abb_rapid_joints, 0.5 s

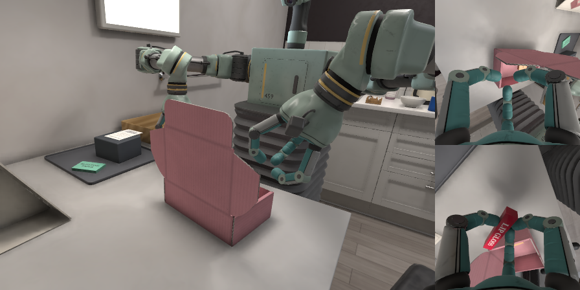R joints 93 43 -90 118 -122 106 103, 446 -173 112, 4 4 -100, -47 88 2, 17, tips 0 -22 133, 11 9 130, -8 9 132. L joints 101 44 -95 76 -85 89 -53, 592 207 198, 7 -51 -86, 53 -71 46, 24, tips 0 20 133, 18 -10 133, -17 -10 133. Torso joints 325. Base. Camera 978 379 381, -76 -56 -34, -61 79 5
T_ROB_R: MoveAbsJ [93.3,43.1,-90.2,117.5,-122.3,106.0,102.7], vmax, fine, tool0;
T_ROB_R: g_MoveTo 16.7;
T_ROB_R: Set_thumb [0.0,-22.4,132.7];
T_ROB_R: Set_index [11.4,9.2,129.7];
T_ROB_R: Set_middle [-7.9,9.2,131.6];
T_ROB_L: MoveAbsJ [100.9,43.9,-95.1,76.1,-85.3,89.0,-53.4], vmax, fine, tool0;
T_ROB_L: g_MoveTo 24.3;
T_ROB_L: Set_thumb [0.0,20.0,132.8];
T_ROB_L: Set_index [17.5,-10.1,132.7];
T_ROB_L: Set_middle [-17.5,-10.2,132.7];
Set_torso [324.7];
Set_base [0.0,0.0,0.0];

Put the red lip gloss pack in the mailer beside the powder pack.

T_ROB_R: MoveAbsJ [93.7,18.9,-91.7,98.5,-117.0,100.1,73.0], vmax, fine, tool0;
T_ROB_R: g_MoveTo 1.8;
T_ROB_R: Set_thumb [0.0,-15.1,129.2];
T_ROB_R: Set_index [9.2,5.7,127.5];
T_ROB_R: Set_middle [-3.9,2.4,127.0];
T_ROB_L: MoveAbsJ [100.9,44.0,-95.1,76.2,-85.3,89.0,-53.3], vmax, fine, tool0;
T_ROB_L: g_MoveTo 24.6;
T_ROB_L: Set_thumb [0.0,19.4,132.4];
T_ROB_L: Set_index [17.7,-10.3,132.9];
T_ROB_L: Set_middle [-17.6,-10.4,132.8];
Set_base [-0.1,-0.1,0.0];
